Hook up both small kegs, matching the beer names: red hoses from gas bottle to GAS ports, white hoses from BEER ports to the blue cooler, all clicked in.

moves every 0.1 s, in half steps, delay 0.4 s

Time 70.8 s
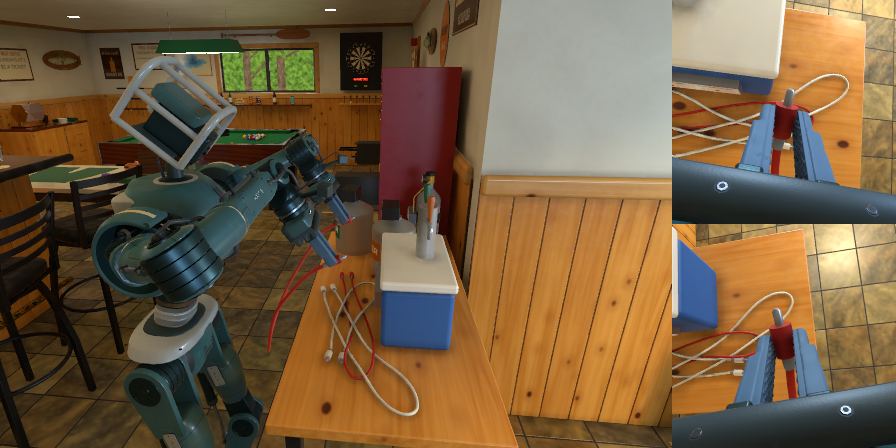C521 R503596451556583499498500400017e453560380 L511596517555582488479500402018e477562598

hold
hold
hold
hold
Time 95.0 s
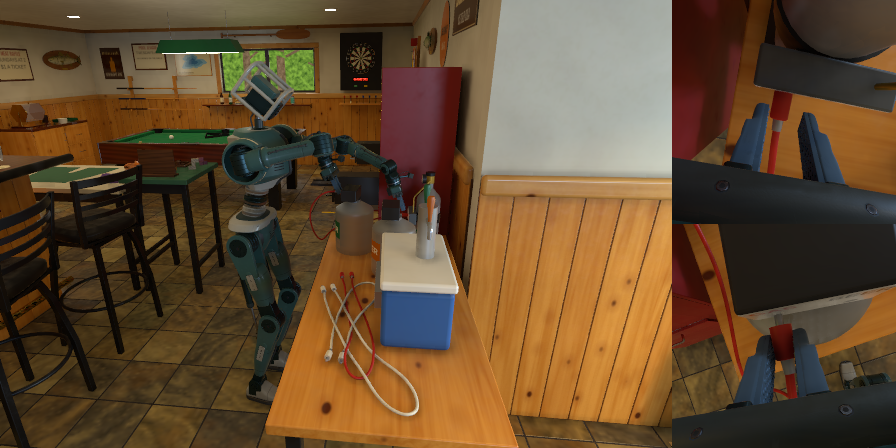C521 R508636713542590489475500403017e490568647 L583658727536593495486500401023e512592780

L412440437500554522500
L413436447500556522500
L416432459500556520500e501468490
L419428473500556518500
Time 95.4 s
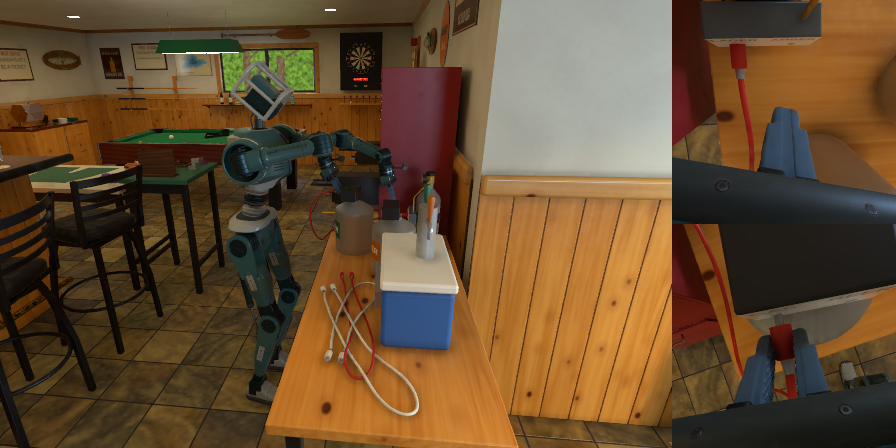C521 R508636713542590489475500403017e490568647 L568646716522596486460496408000e511586784

L424440483499554516500
L433464486497548514500
L447500489499534512500
L467534491501516506500
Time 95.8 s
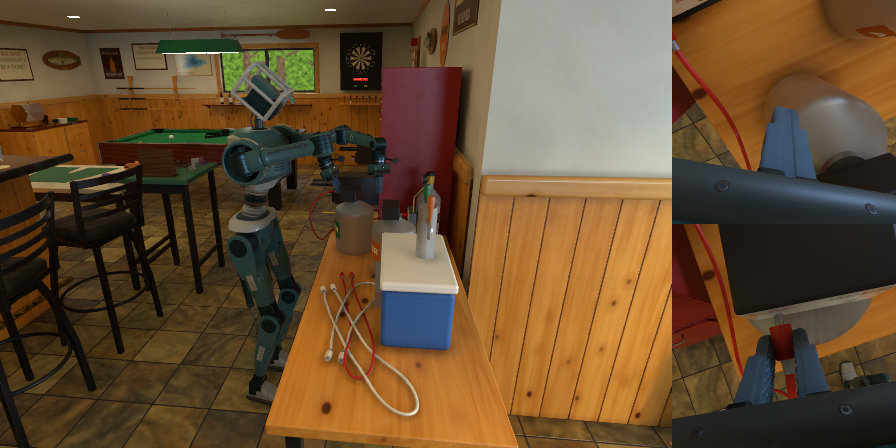C521 R508636713542590489475500403017e490569647 L550632706502598481429488431000e512580782

L479544494
L478530500
L480512506
hold
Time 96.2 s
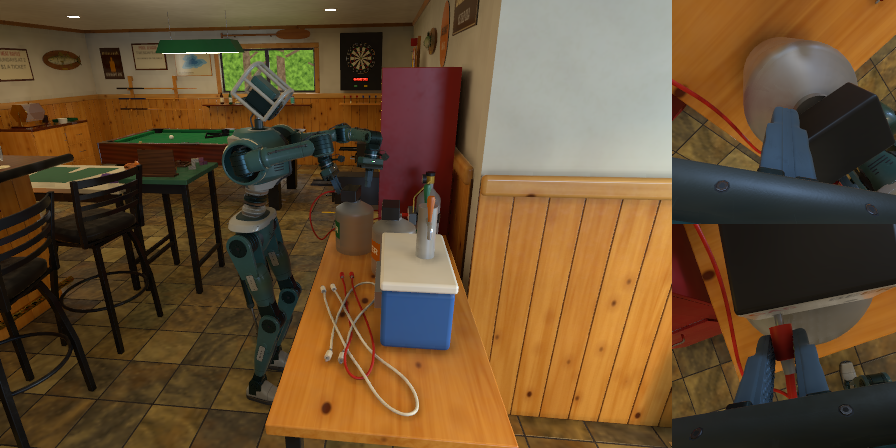C521 R508636713542590489475500403017e490569647 L537627704488598482413481455000e512578781

L498500500
hold
hold
R512502495500502496500 L494500503
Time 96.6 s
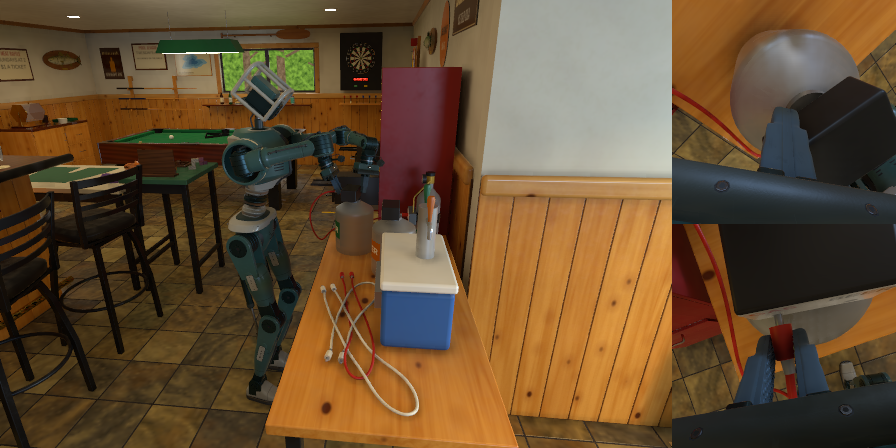C521 R508636713542590489475500403017e490569646 L533632704488598482413481455000e511581783

R521502492499502494500e498492500 L488500505
R529502491497502492500 L484500505500502502500
R531500489 L480500506
R533498489 L478500506
R525500492 L482500506
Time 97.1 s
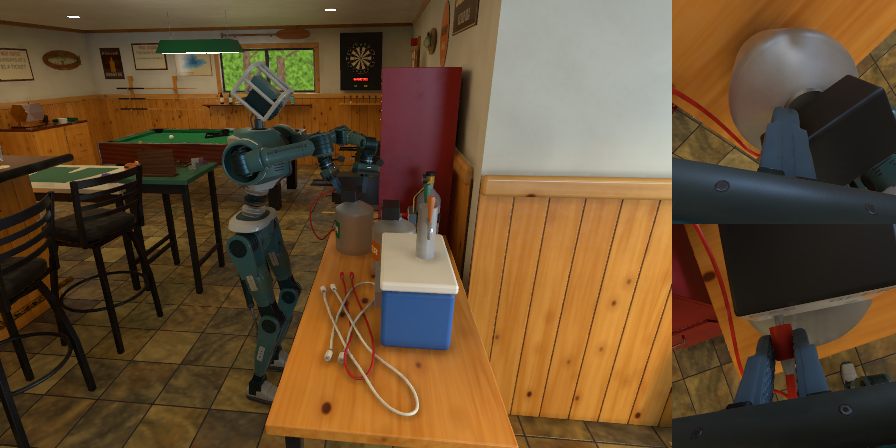C521 R509636713543589489475500403017e490569646 L533632704488598482413481455000e511581783

R510502495 L492500503
R496502498500502496500 L502500500e505494486
R494500499 L504500500
L504500500
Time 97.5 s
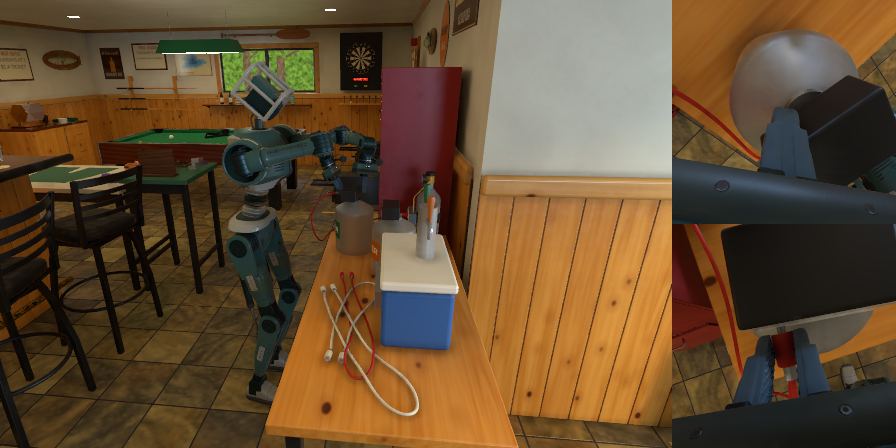C521 R510636713543589489475500403018e489568646 L533632704490598481413483455000e511581785

hold
hold
R498500498
R500500498500500500510
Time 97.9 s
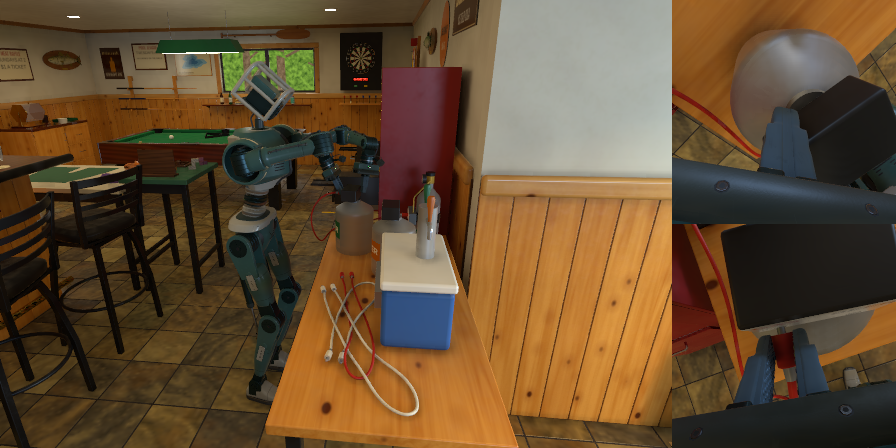C521 R510636713545588488474501403017e489568647 L533632704487598482413481456000e511581783

hold
hold
hold
R498500502
R492502503500500504500
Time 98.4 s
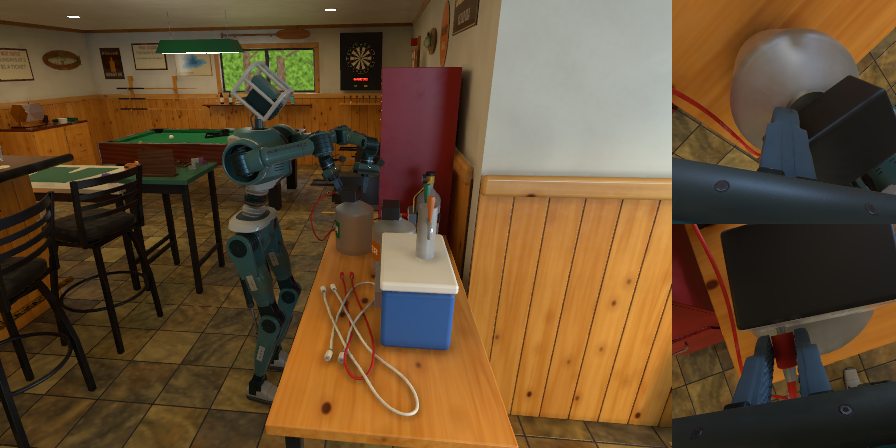C521 R510636712545588489474501403024e489568646 L533632704487598482413480456000e511581783

R488502503501502508500
R490502503
hold
hold
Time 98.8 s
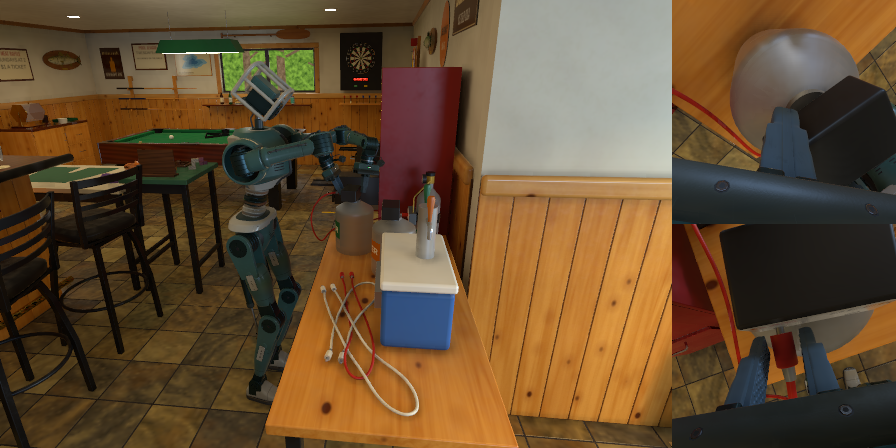C521 R510636712545588488474501403027e489568646 L533632704487598482413480456000e511581783

R500500500500500500473
hold
hold
hold
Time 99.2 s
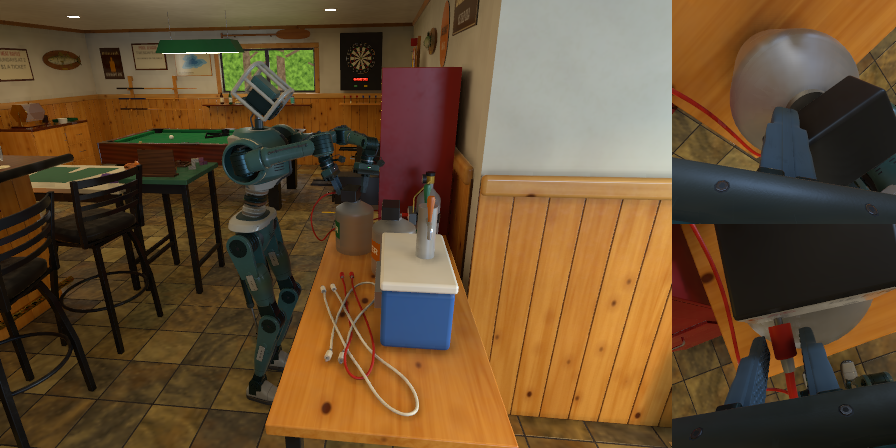C521 R508637713542590488473500404027e490568647 L533632704487598482413480456000e511581783

hold
hold
R500498498500498504500 L498500500
R502498498503498508500 L496500500
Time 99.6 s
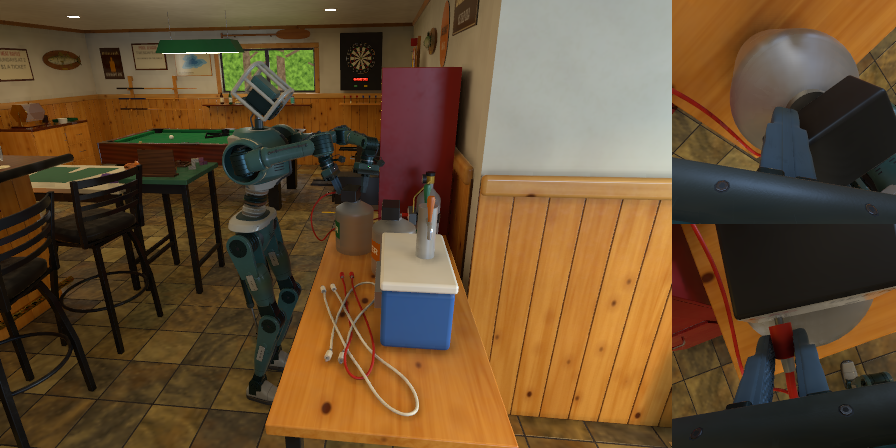C521 R508637713542590488473500404017e490568647 L533632704487598482413480456000e511581783

R508498495 L494500501
R518502494500500500500 L490500503
R527502492 L486500503
R533502489497502494500 L482500506
R535504489 L480500504
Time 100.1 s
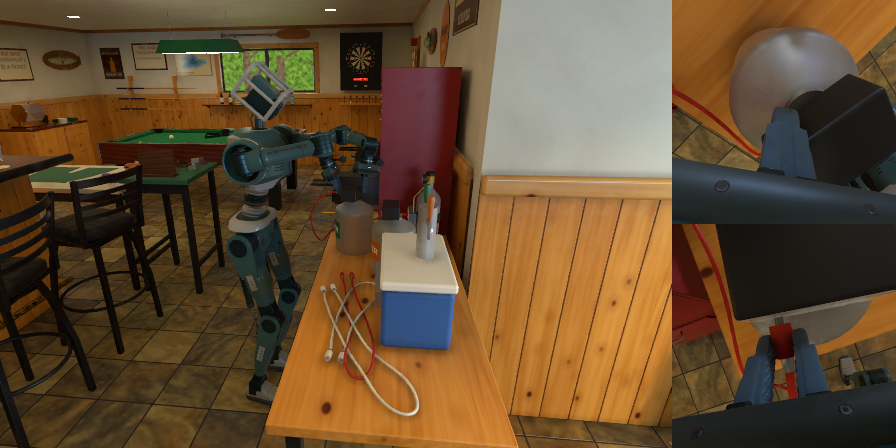C521 R508637713539592490475500403017e490569646 L533632704487598482412480456000e511581783

R527504492 L482500504
R512502495500502496500 L494500501
R500500498500502498500 L504502498
R498500498 L506500497
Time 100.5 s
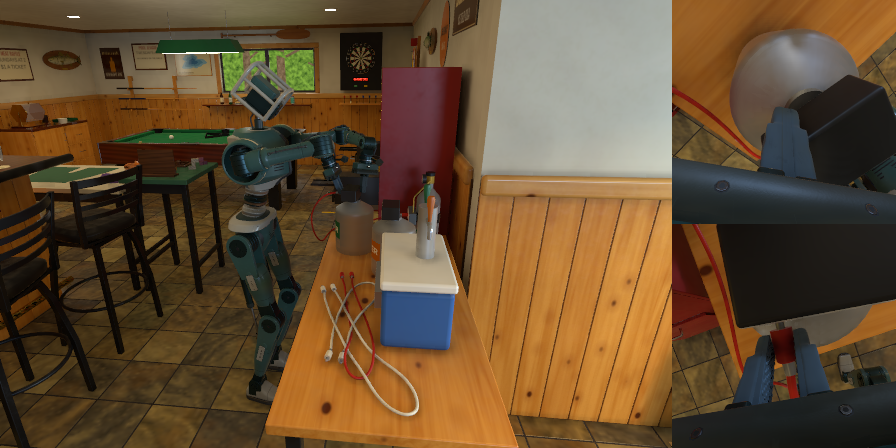C521 R509637713537592491475500403018e490569645 L533632704490598481413482455000e511581784

R496500500
L500500500
L500500500
R498500498500500500510
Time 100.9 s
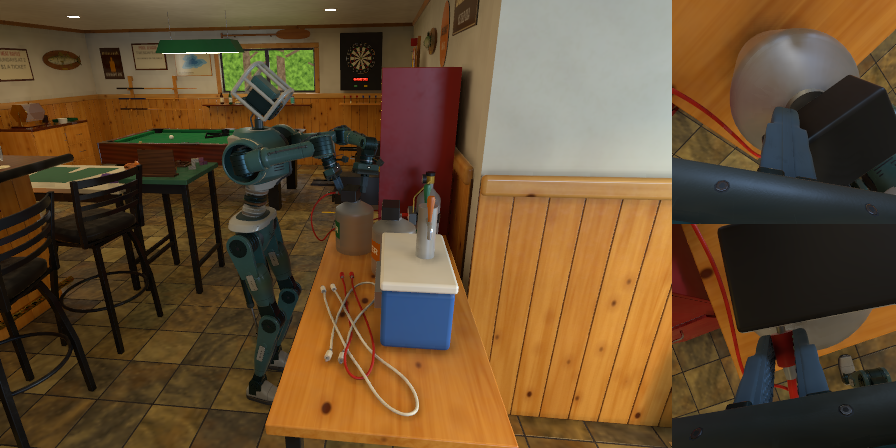C521 R510637713538592490475500403017e490569645 L533632704488598482412481456000e511581784

hold
R498500500500500502500
R490502505503500516500
R479506508509500529500
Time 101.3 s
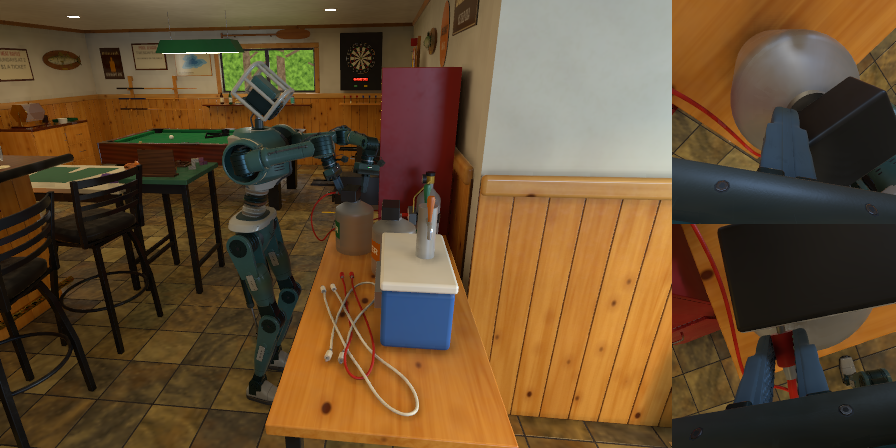C521 R510637713539592490474500403017e490569645 L534632704487598482413480456000e512581783

R473506508511502535500
R471506509509502535500e503524488
R471506509509500535500e503524492
R473504508509500533500e501522492
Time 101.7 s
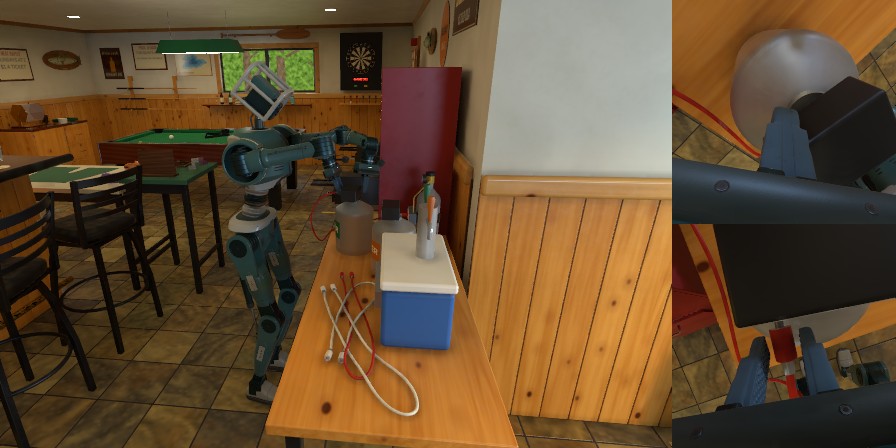C521 R508637713532594492474500403027e490570644 L534632704487598482413480456000e512581783

R484502505506500522500
hold
hold
R498500500500500500488
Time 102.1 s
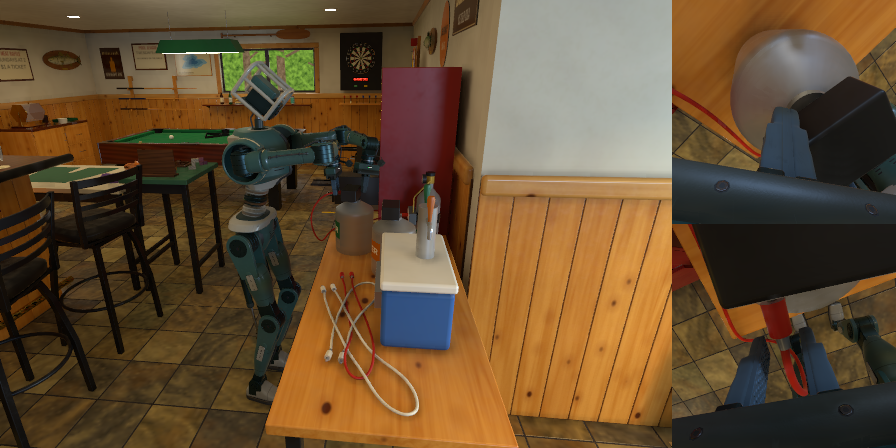C521 R502638715507600499474500404027e491576641 L534632704487598482413480456000e512581783

hold
hold
hold
R502500500
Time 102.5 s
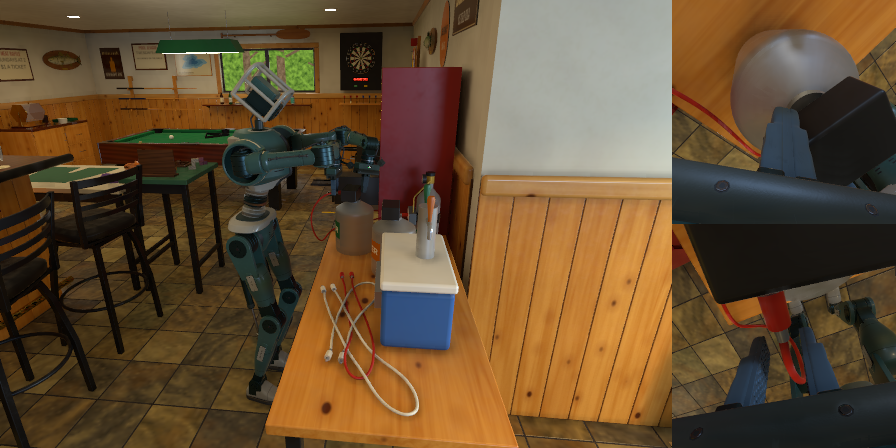C521 R501638715500600500473500404027e491577641 L534632704487598482413480456000e512581783

R506500499
R508502497
R510502497
R510500497
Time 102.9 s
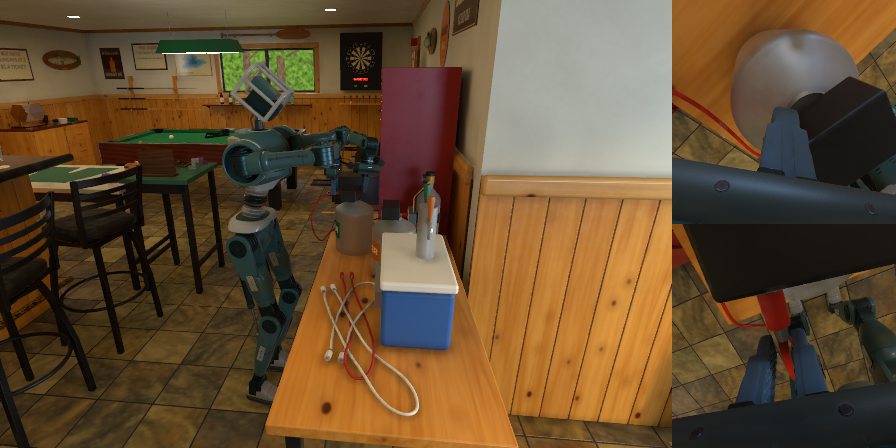C521 R501638715500600500473500404015e491577641 L534632704487598482413480456000e511582783

hold
R502500500
R502500500500500500485
hold
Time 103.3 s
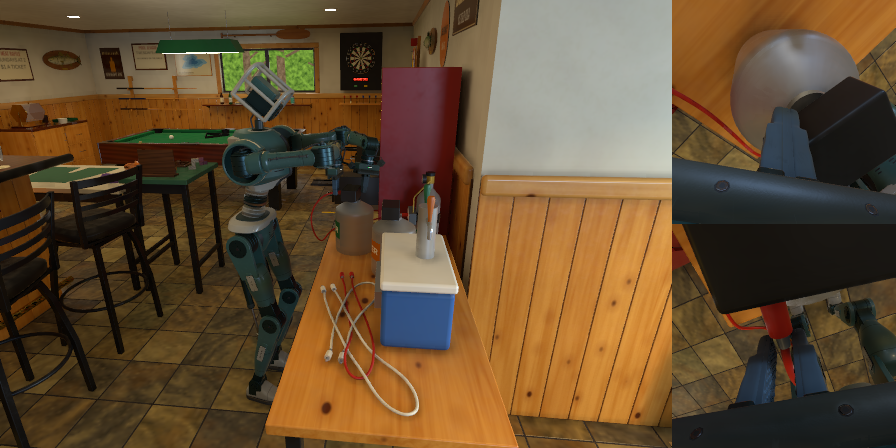C521 R503638715500600500473500404015e491578641 L534632704487598482413480456000e511582783

R502500500
hold
hold
hold
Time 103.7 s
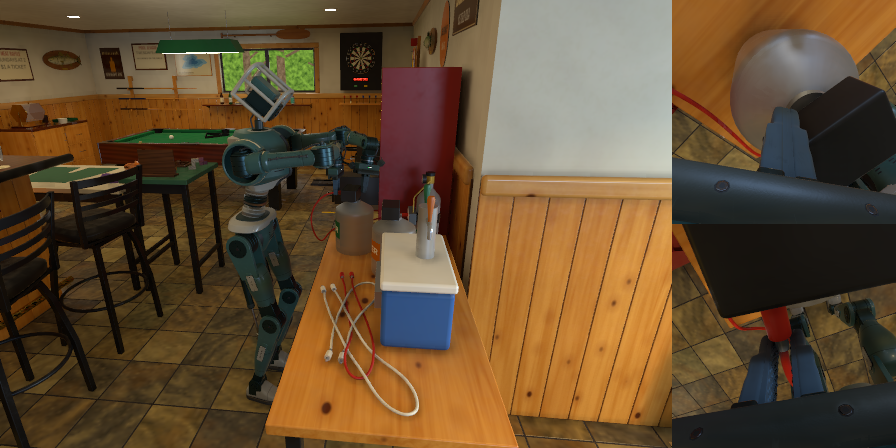C521 R503638715500600500473500404011e491578641 L534632704487598482413480456000e511582783

R502498500 L498500500
R502498498 L496500502
R508496495500500498500 L492500503
R514496495498500496500 L490500503
R522498494497502494500 L488500501
R527498492 L486500503
R527498492499502492500
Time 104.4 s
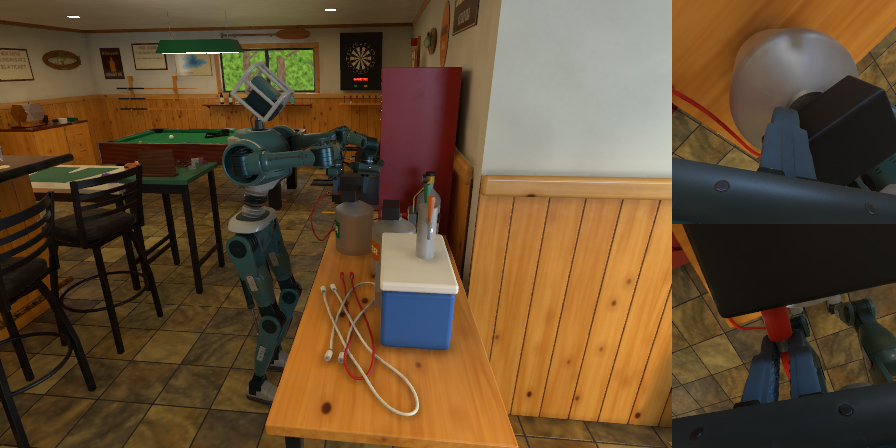C521 R503638715500600500474500404010e491578641 L533632704487598482412480456000e511582783

R525498492
R508498497500502498500 L496500500
R498498500500502500500 L506502497e505492486
R494498501 L508500497e503492490
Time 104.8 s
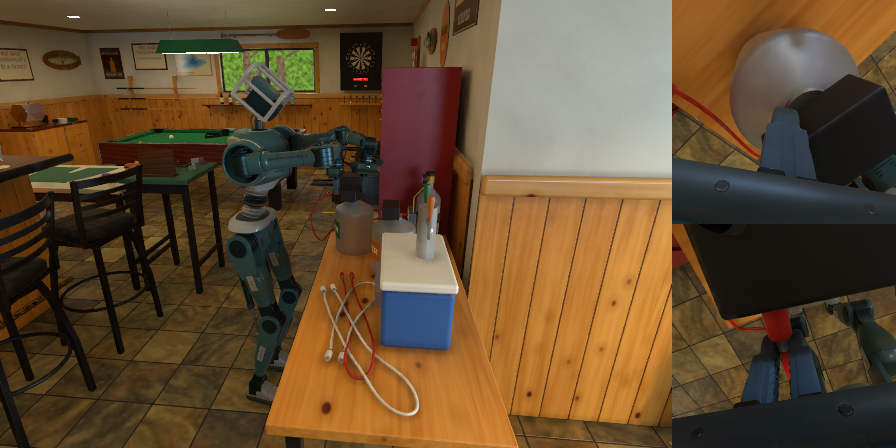C521 R503638715499600500474500403010e491578641 L533632704489598481413482455000e511582784

L506500497
hold
hold
hold
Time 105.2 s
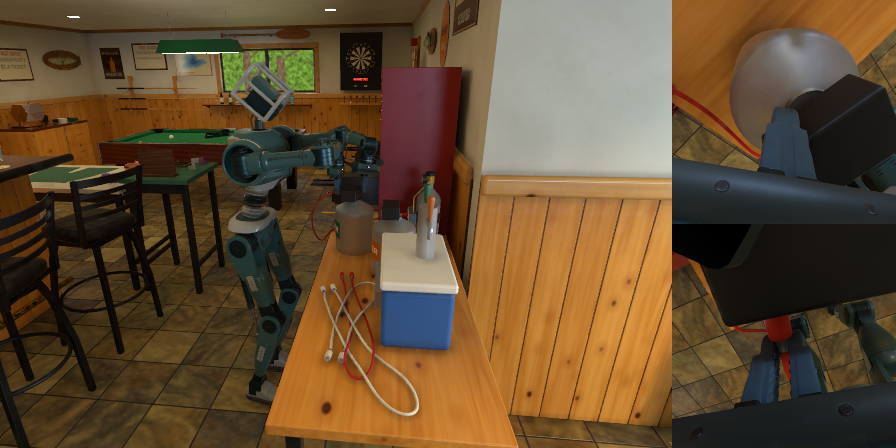C521 R504638714500600500473500404010e491578640 L533632704488598482412481456000e511581783

hold
R494498501500500502523
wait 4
R498500500
L500500500
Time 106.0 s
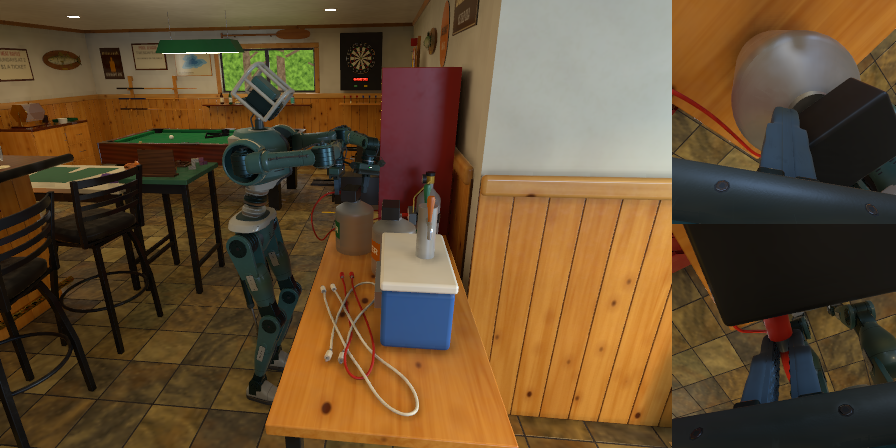C521 R504638714500600500473500404010e491578640 L534632704487598482413480456000e512581783

hold
R500482500 L506484501
R500450500 L520456502
R493444485500496498500 L519434512500492498533
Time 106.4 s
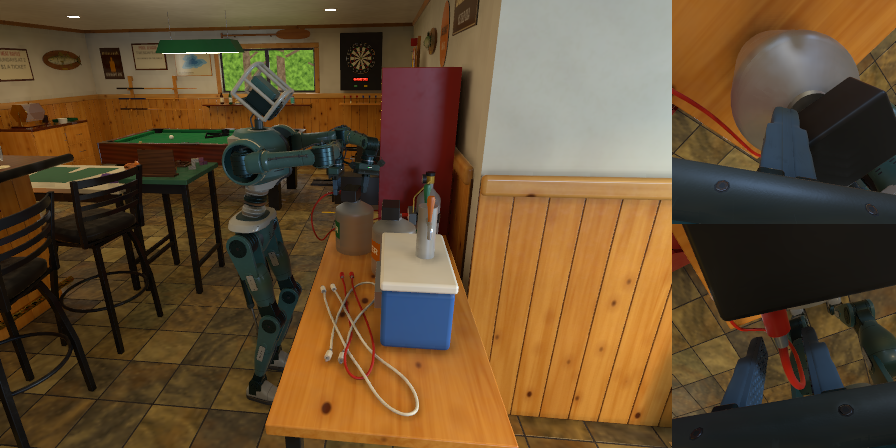C521 R503638714500600500473500404033e491578640 L534632704487598482413480456000e511581783

R478466456500488496500 L506426528499478494500
R466502429497478494500 L486432545499462490500
R458536411497474492500 L467442559499450486500
R453558402499472492500e473518400 L456454566499442486500e453470582
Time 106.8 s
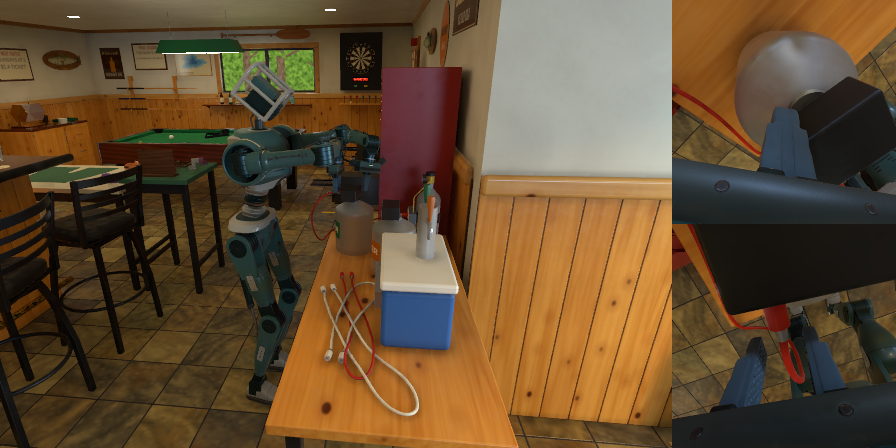C521 R503635714500600500473500404033e490575640 L535630704487598482413480456000e512579782

R451564398499470492500 L451458564501438488500e452472572
R457564395499472492500 L451460556503438490500e457472556
R469564394499474492500 L450464552505440490500e461470540
R485564393499478490500 L448468549507438491500e468472529
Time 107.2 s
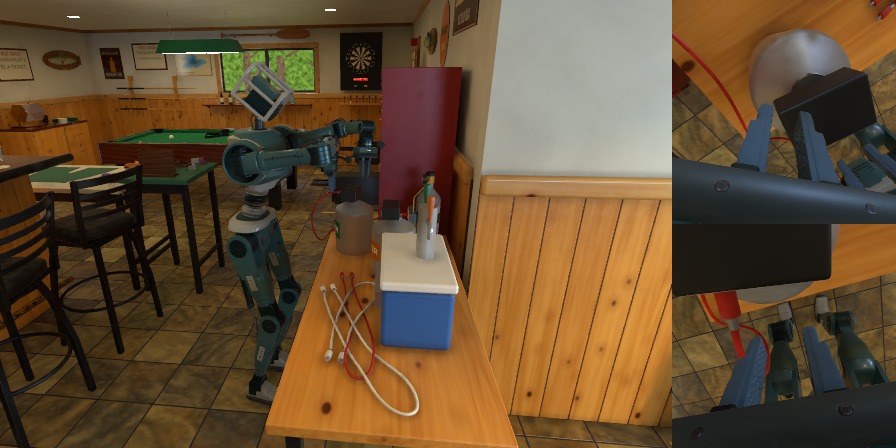C521 R497632701504600500486500401033e488575627 L533614713499598480425485435026e506573793

R499566394501482490500 L448470545509438493500e477472516
R517564394501486492500 L448470543510438495500e481470510
R535562395501492492500 L446470543510438497500
R551560399499496492500 L457476536508452497500
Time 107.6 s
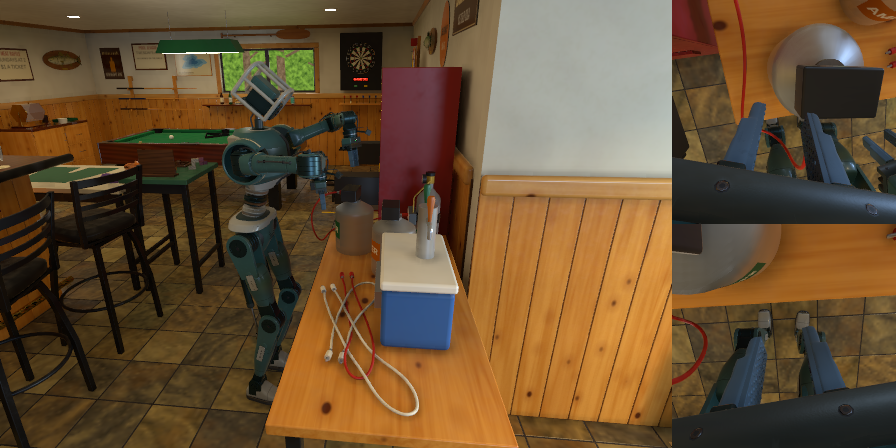C521 R488646679511599501507501400033e478580604 L523606725516597484459492409033e497567806

R564556402499500492500 L477488518504476500500
R572554405501504492500
R574554407501504492500e468512483
R576552409501504492500e481508490
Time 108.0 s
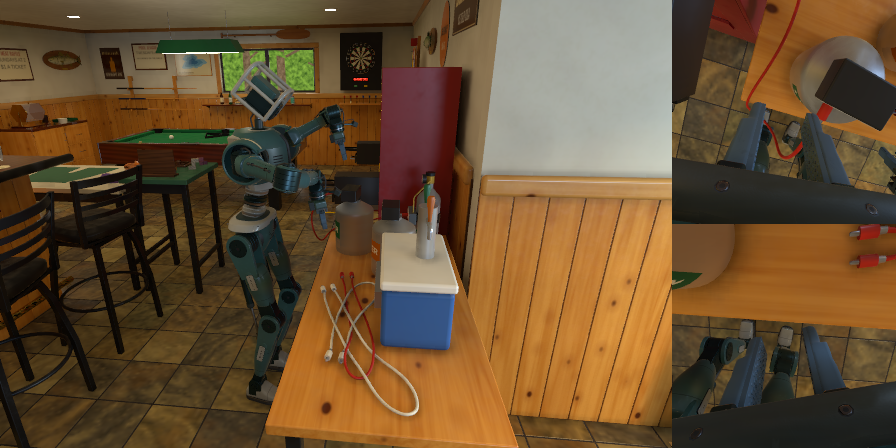C521 R490658660516599504517501402033e460586585 L513600734524597497498497400033e492561809

R576550409501504492500e494514499
R576550409501506492500e500518502
R576552409501506492500e513520509
R562540430
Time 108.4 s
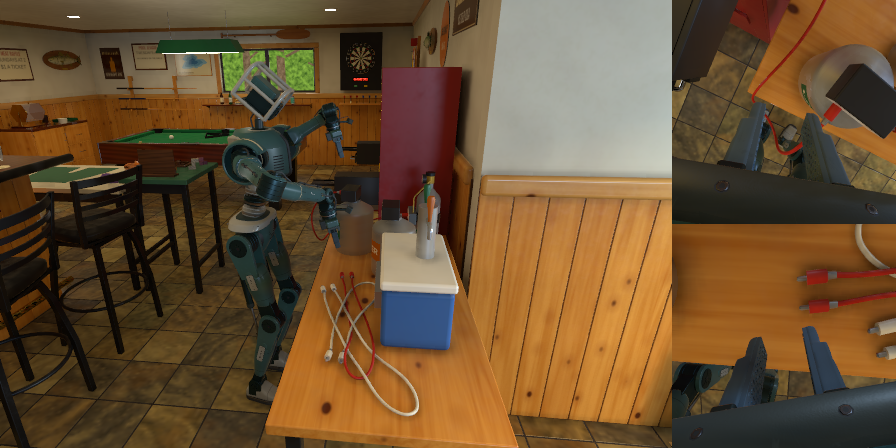C521 R505672636522597504517500401033e450590579 L509598737525597503514500401033e491559809

R531518467500502496500
R510502495
hold
hold
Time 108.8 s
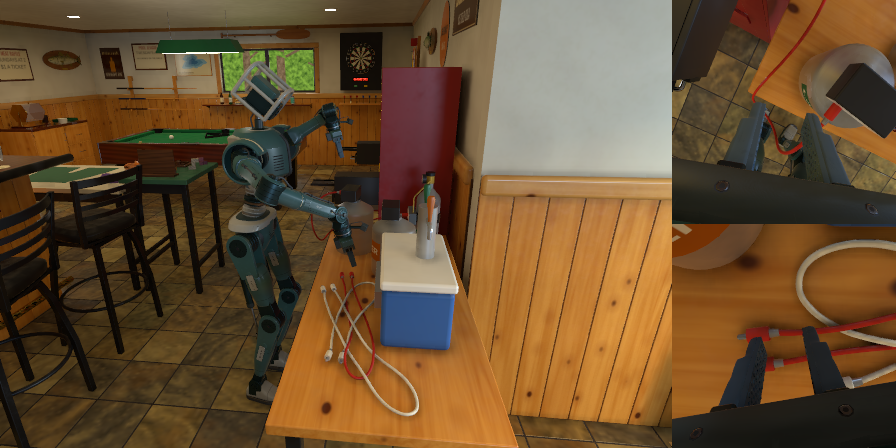C521 R520683616528596504514500401033e450594579 L509598737525597503514500401033e491559809

hold
hold
hold
R500500502
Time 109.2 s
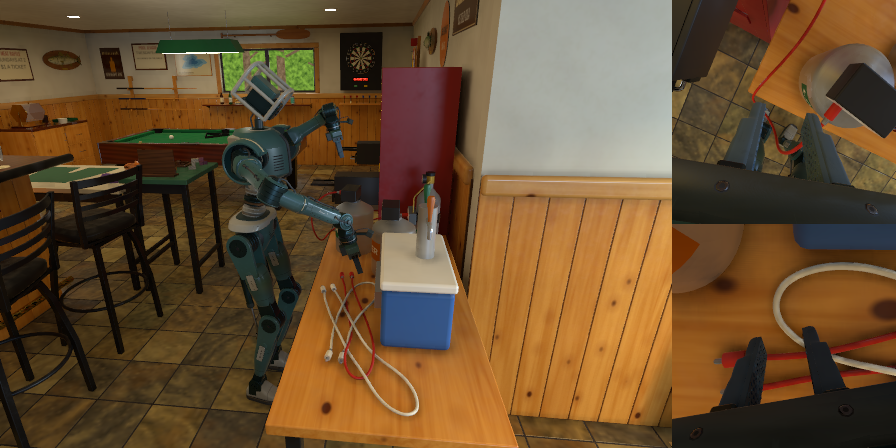C521 R524686612529596504513500401033e451595580 L509598737525597503514500401033e491559809

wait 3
R518536504500512502500
R535570509500524502500
R535570511500522502500
R523544506500516502500
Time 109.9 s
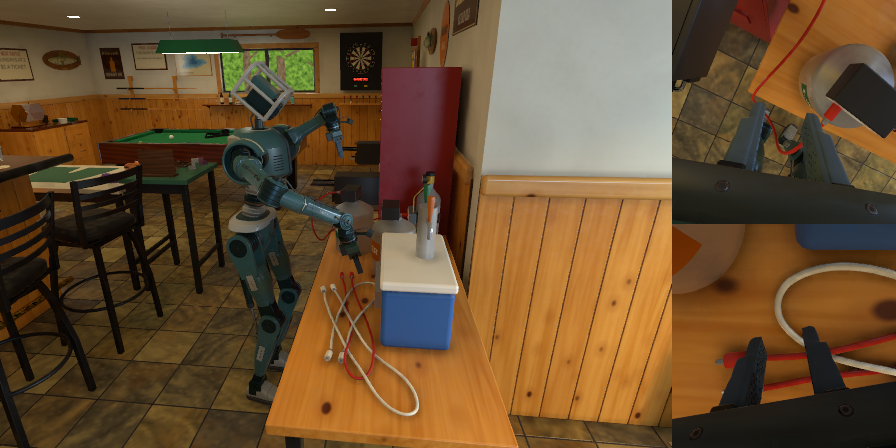C521 R524686612529596504513500401033e451595580 L509598737525597503514500401033e491559809

R512524503500510500500
R506514501500506500500
R504508500
hold
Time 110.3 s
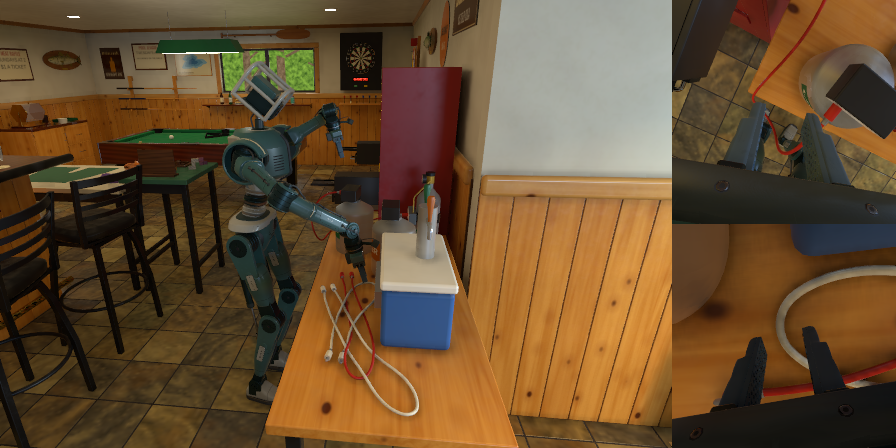C521 R530696614528596500501500400033e458601586 L509598737525597503514500401033e491559809

hold
R500498500500500500467
hold
hold
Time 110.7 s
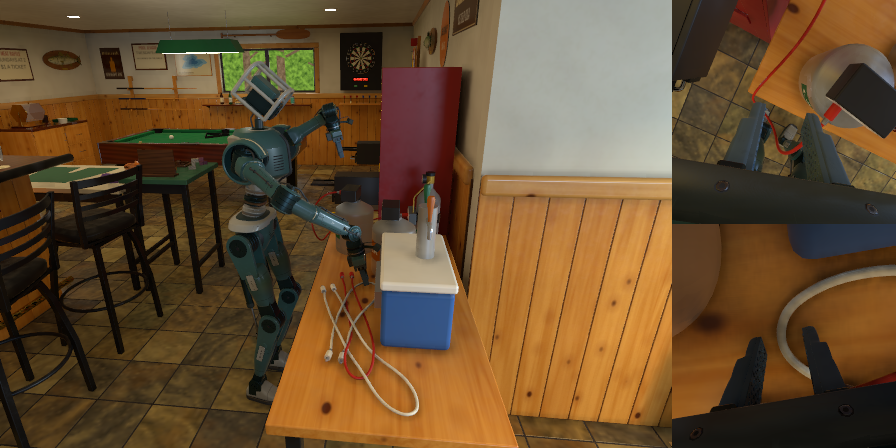C521 R531700614528596499496500400033e460604588 L509598737525597503514500401033e491559809

hold
hold
hold
hold
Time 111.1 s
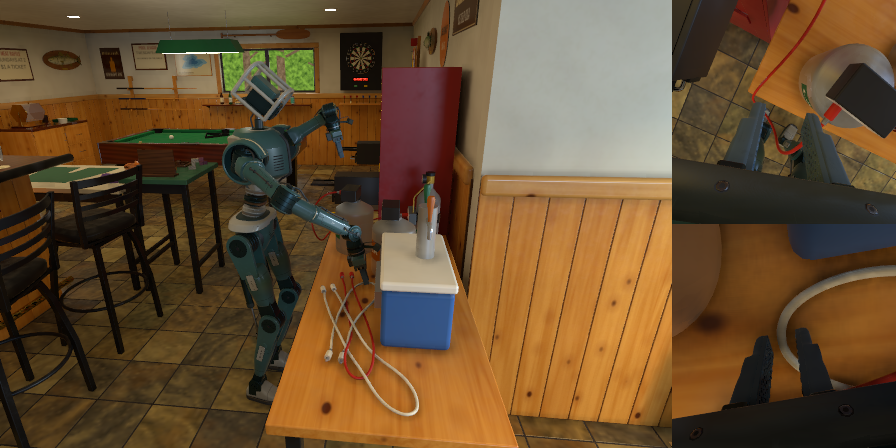C521 R531700614528596499496500400017e460604588 L509598737525597503514500401033e491559809

hold
hold
hold
R498500498
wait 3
